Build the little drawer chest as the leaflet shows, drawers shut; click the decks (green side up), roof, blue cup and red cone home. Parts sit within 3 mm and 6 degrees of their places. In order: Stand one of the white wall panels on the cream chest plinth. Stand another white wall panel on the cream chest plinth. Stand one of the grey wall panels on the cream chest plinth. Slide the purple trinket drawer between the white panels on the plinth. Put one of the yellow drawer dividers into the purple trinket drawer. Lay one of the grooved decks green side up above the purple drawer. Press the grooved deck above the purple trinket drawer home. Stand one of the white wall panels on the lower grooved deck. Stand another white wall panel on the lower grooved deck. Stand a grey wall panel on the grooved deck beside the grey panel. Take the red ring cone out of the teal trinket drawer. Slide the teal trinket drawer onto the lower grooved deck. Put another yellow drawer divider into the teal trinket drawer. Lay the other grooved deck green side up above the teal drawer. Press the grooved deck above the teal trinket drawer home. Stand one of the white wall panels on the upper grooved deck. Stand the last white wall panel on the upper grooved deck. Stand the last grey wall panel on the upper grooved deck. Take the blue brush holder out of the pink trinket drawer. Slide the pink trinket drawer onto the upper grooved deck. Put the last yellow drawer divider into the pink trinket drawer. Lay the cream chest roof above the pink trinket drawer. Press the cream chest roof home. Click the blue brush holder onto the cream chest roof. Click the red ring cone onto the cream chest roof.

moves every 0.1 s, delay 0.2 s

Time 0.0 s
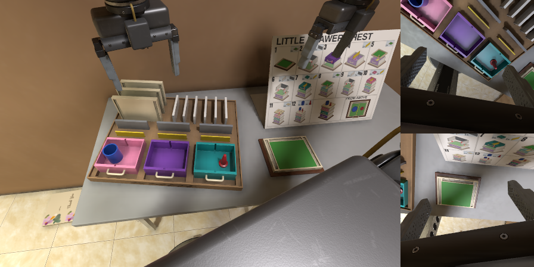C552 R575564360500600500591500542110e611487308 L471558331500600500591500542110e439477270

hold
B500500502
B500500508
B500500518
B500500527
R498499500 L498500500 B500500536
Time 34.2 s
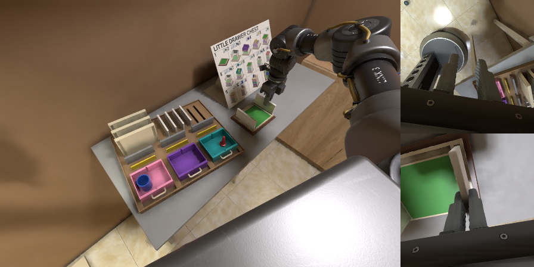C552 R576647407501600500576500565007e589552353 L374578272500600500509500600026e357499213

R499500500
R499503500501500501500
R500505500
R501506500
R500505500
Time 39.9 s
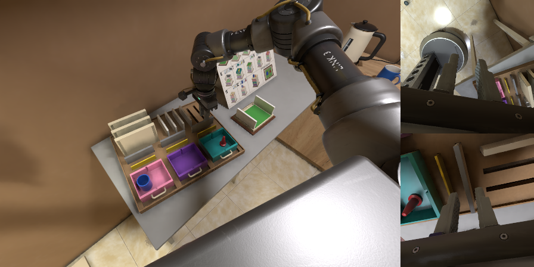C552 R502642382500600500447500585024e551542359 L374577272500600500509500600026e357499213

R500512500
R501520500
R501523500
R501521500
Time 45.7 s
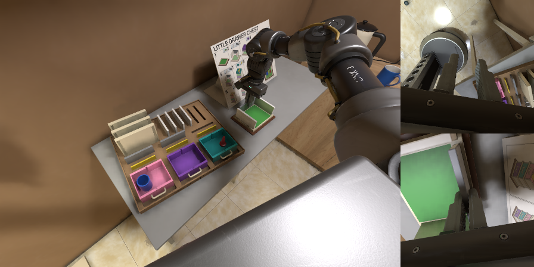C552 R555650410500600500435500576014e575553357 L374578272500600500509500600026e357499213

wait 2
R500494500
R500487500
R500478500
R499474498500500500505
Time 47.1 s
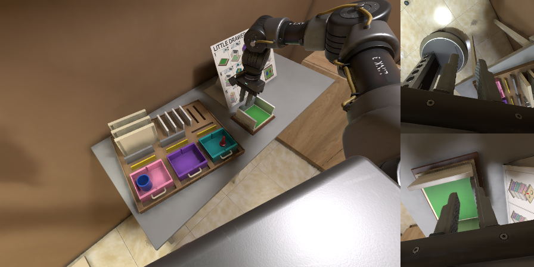C552 R543637395500600500437500578024e583545355 L374578272500600500509500600026e357499213

R466500454499503500500
R465499454499503500500
R465500455
R465500455499502500500e475498506
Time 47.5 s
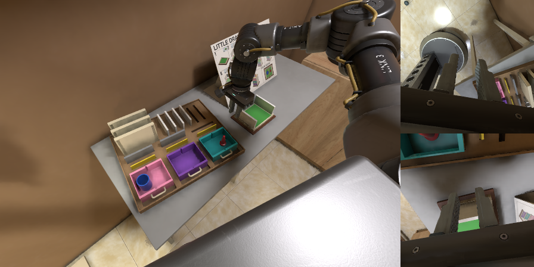C552 R532636379501600501439500579024e582544355 L374577272500600500509500600026e357498213

R465500455499502501500e471491506
R466500454499503501500e465491505
R466500454
R466500454500502500500
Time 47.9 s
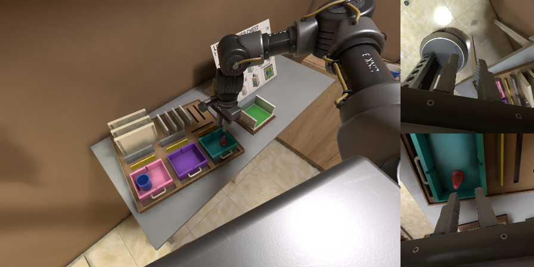C552 R516637359500600500442500582024e569542358 L374577272500600500509500600026e357499213

R466499455500502500500
R467500456499503500500
R469500458e453497498
R472501463499502500500e453489495
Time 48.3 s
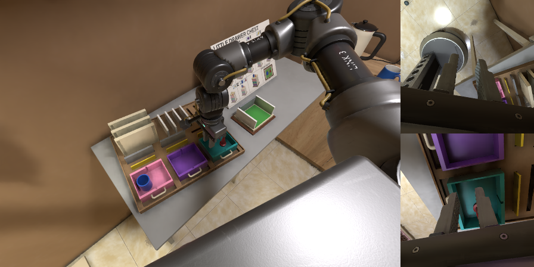C552 R503637341500600500445500583024e552543359 L374577272500600500509500600026e357499213

R479507472e462495495
R487515482500501500500e474509496
R494517491e486514498
R499515498
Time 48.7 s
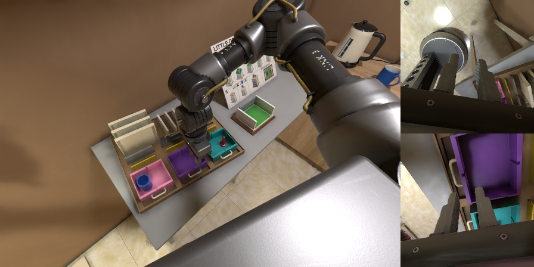C552 R493638329500600500447500585024e539541358 L374578272500600500509500600026e357499213

R501509501
R501504500
hold
hold
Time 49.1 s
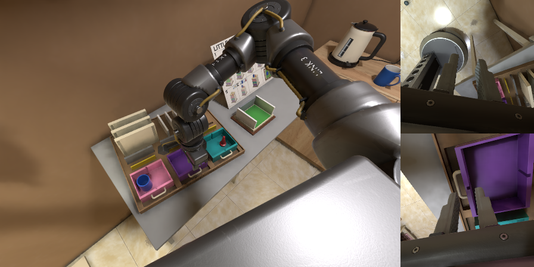C552 R492644326500600500447501585024e535546357 L374577272500600500509500600026e357499213

R500504500
R500510501
R500517501
R500520500
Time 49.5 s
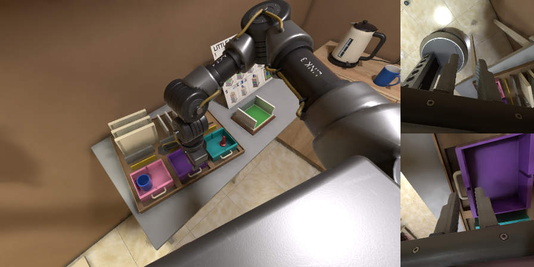C552 R492644327500600500447500585024e535547358 L374577272500600500509500600026e357499213

R500518499
R500513500
R500507500
hold
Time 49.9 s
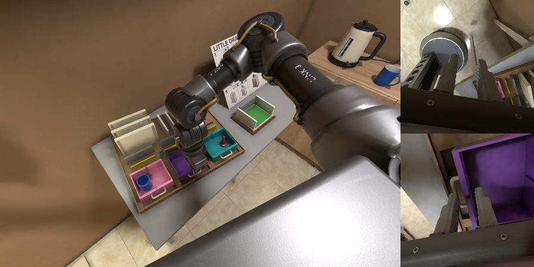C552 R492652326500600500447501585024e535553357 L374577272500600500509500600026e357499213

hold
R500500500500500500476
hold
hold
hold
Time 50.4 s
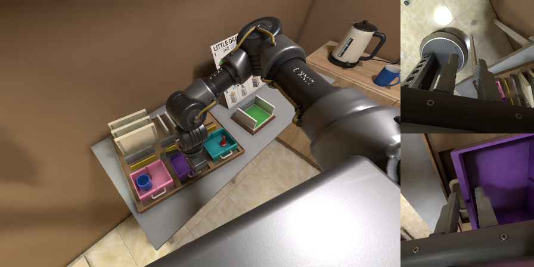C552 R491653327500600500447500585024e535554357 L374577272500600500509500600026e357499213

hold
hold
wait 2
R501494500
R501487500
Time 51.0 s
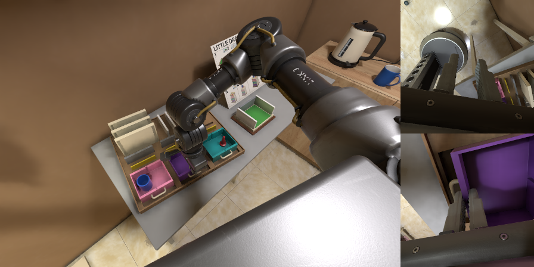C552 R491653327500600500447501585007e535554357 L374577272500600500509500600026e357499213

R500478500
R501473500
R506472505
R514475512e520477502
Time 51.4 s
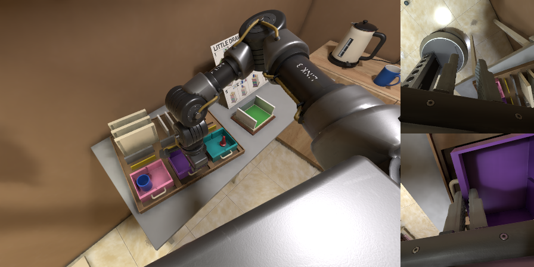C552 R492646327500600500447500585007e536549358 L374577272500600500509500600026e357499213

R524479520500499500500e535478504
R532480527500498500500e547480504
R538480532500498500500e555482502
R541480534500498500500e557483498
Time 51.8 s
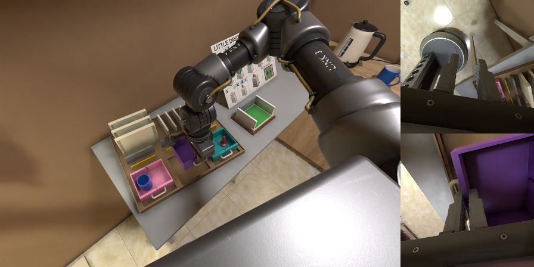C552 R500637334500600499446501584007e548540359 L374577272500600500509500600026e357499213

R542480535500498500500e556484494
R542480536501497500500e555486491
R542481536e553489489
R543485536500498500500e547492487
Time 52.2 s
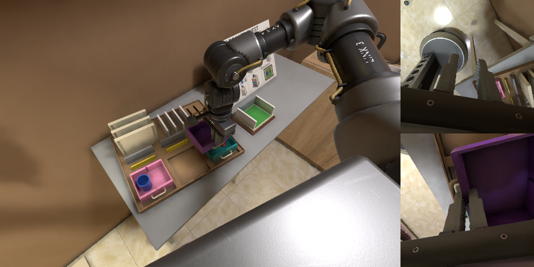C552 R514630345500600499444501583007e565536358 L374578272500600500509500600026e357499213

R544488536500498499500
R543491537501498499500
R543493537501498500500
R544496537500498500500
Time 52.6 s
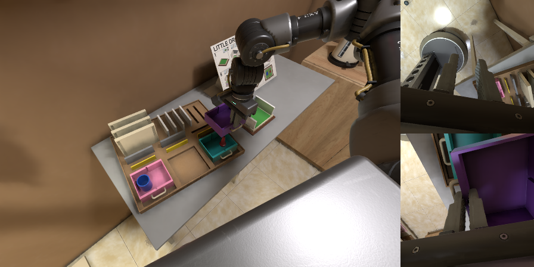C552 R533624362500600499441501580007e588532351 L374578272500600500509500600026e357499213

R545499537500498500500
R545502538501498499500e521503490
R545504538501497499500e516503492
R543505537e511501494
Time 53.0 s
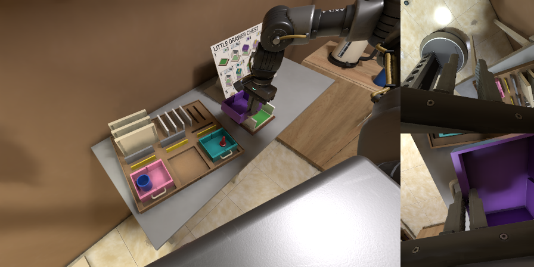C552 R551624376500600499438501579007e599534347 L374578272500600500509500600026e357499213

R541504535501498500500
R536505531501498500500
R527511523
R517518514
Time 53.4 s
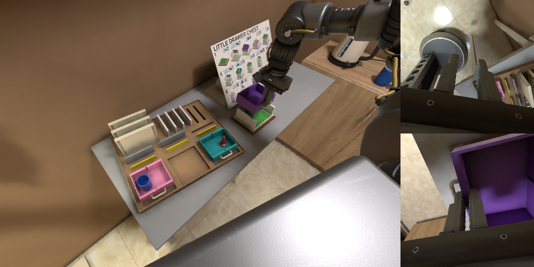C552 R565625388500600499436501577007e602534345 L374577272500600500509500600026e357499213

R507519507
R501516503
R499509500
hold
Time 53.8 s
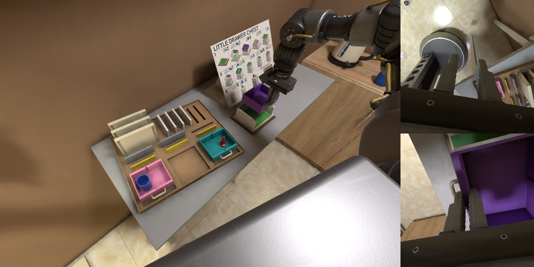C552 R572633393500600499435501576007e601539346 L374577272500600500509500600026e357499213

hold
hold
hold
R500500497501499500500
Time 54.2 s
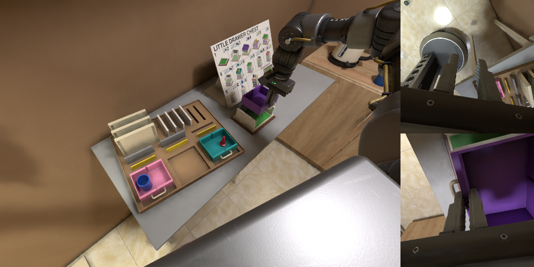C552 R572633394500600499436501576007e601539347 L374577272500600500509500600026e357499213

R499501493502499501500
R498502487
R498503484502500502500
R499504487502500502500
R500505492
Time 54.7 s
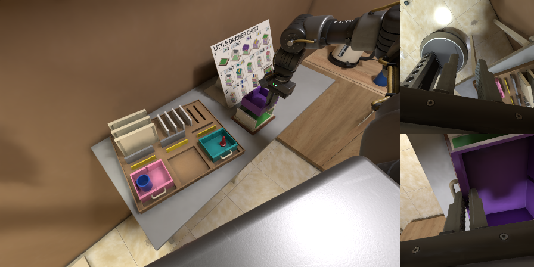C552 R571634391499600501435499576007e604540345 L374578272500600500509500600026e357499213

R499504497
hold
hold
hold
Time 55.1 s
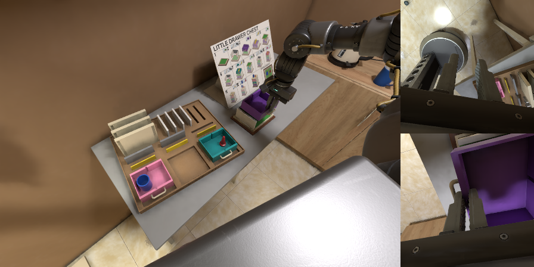C552 R571636388498600503435496576007e607541343 L374577272500600500509500600026e357499213

R501499499
hold
hold
hold
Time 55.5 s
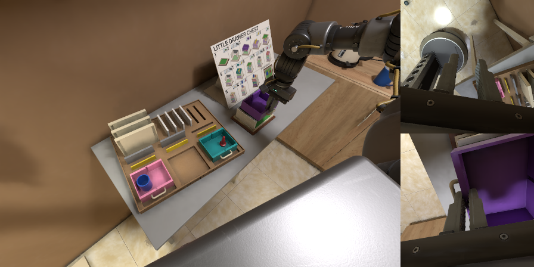C552 R571636387498600503435497576007e608541343 L374577272500600500509500600026e357499213

R501499500
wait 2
R500500499
hold
R499501500
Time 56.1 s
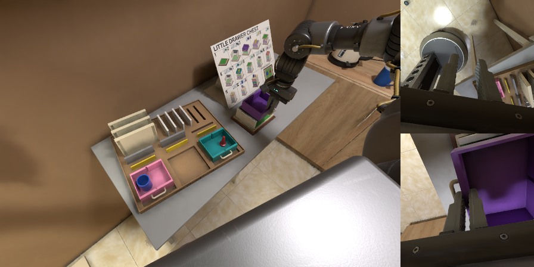C552 R571636387498600503435497576007e608541343 L374577272500600500509500600026e357499213

R499502500
R499503500
R499504500
R500505500
R500506500
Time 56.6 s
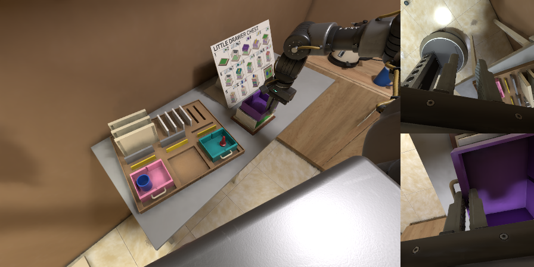C552 R571637387498600503435497576007e607542343 L374577272500600500509500600026e357499213

R500506500
R500505500
R500505500
R500505500
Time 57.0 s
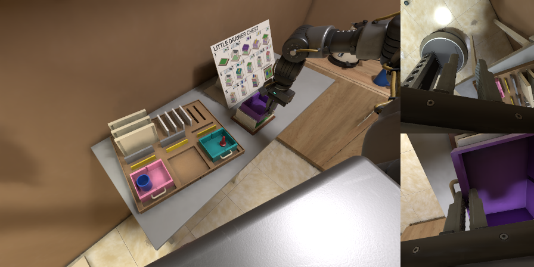C552 R571639387498600503435497576007e607543343 L374577272500600500509500600026e357499213

R499506500499500500500e498507502
R499506500e497510502
R500506500e499509501
R500505500500500499500
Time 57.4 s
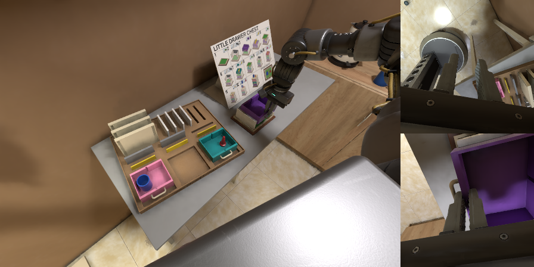C552 R571642387498600502435497576007e607544344 L374578272500600500509500600026e357499213

R500504500
R499506500
R499505500
R500505500
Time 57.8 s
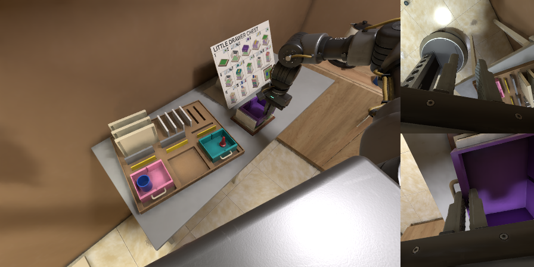C552 R571645387499600501435498576007e606547344 L374578272500600500509500600026e357499213

R500506500
R500506500499500500500
R500505500
R500504500
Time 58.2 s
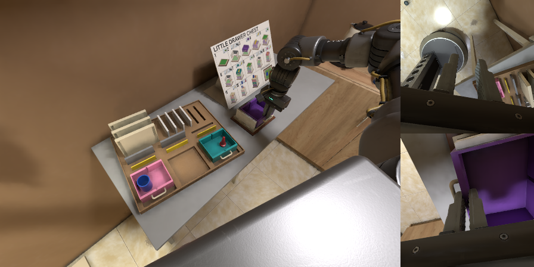C552 R571647388499600501435498576007e605549345 L374578272500600500509500600026e357499213

R500504500500500499500
R500504500
R500503500
hold
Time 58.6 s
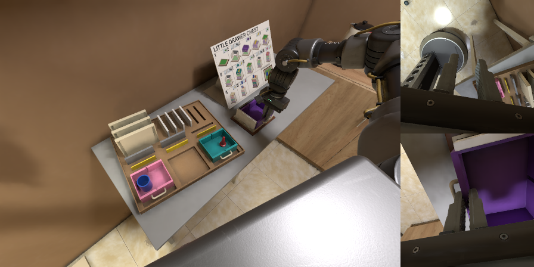C552 R571649388500600500435500576007e603550346 L374578272500600500509500600026e357499213

R500499500
hold
hold
hold
hold
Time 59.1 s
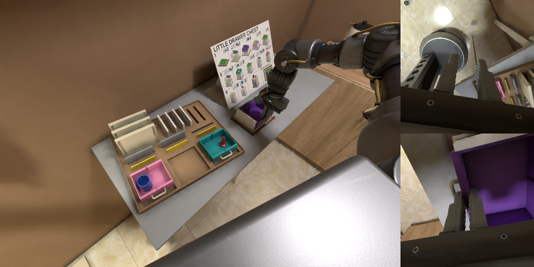C552 R571650388500600500435500576007e604550346 L374578272500600500509500600026e357499213

hold
R500500500500500500510
R500500500500500500506
hold
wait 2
